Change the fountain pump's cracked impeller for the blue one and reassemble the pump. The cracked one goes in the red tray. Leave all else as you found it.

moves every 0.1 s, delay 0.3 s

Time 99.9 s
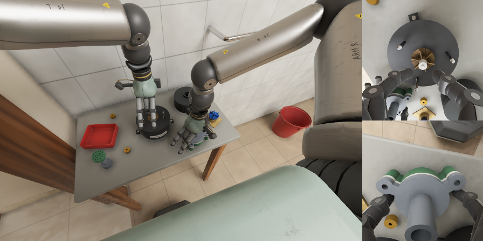C553 R515631329500600500420500439085t500448645i523600631m500551646r477603629e577521332 L469604346500600500495500600026t500523645i523398629m500479646r477398629e423512289

R501463499e508481488 L499507498t500495500m500504500
R503473502500502500500e508488490 L500503499t500495500
R507483507500503500500 Lt500495500m500504500
R510490511500504499500 Lt500495500m500504500
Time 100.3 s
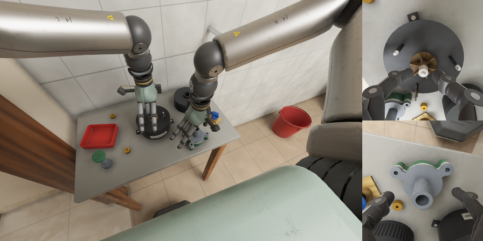C553 R515618330500600500420500439085t500448645i523602630m500551646r477603629e581514328 L469610346500600500495500600026t500523645i523398629m500479646r477398629e422515291

R512494513500505499500 Lt500495500m500504500
R512497513500505500500t500503500m500496500 Lt500495500m500504500
R513498513500504500500t500507500m500493500 Lt500499500m500504500
R513499513500504500500t500510500m500489500 Lt500497499m500504499
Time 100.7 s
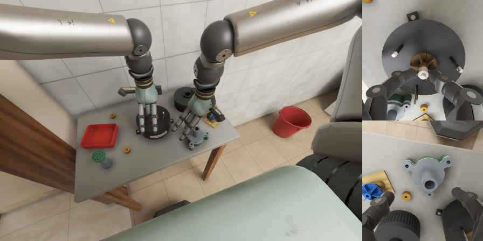C553 R518609333500600500418500442085t500448645i523601630m500551646r477603629e586510324 L469611346500600500495500600015t500517645i523398629m500484646r477398629e422516291

R512500513500505500500t500510500m500488500 L499499498t500490496i500504503m500513494r500504503
R512501513501505499500t500508500m500488500 Lt500483492i500506505m500522489r500506505
R512501513501504499500m500488500 Lt500482491i500506505m500525487r500506505
R512501513500504500500t500505500m500489500 L499496498t500482491i500506505r500506505
